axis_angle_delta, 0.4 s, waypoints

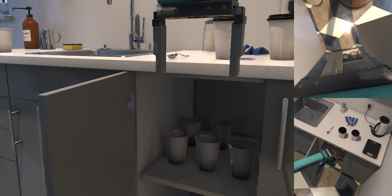R 622 -344 928, 0 0 -100, 0 100 0, 107. Camera 213 -485 972, 85 47 -21, 48 -88 -1

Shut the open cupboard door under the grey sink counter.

position: 0.7 7.4 1.2; rotation: -0.72 -0.30 -0.62 8.8; gripper: 2.6
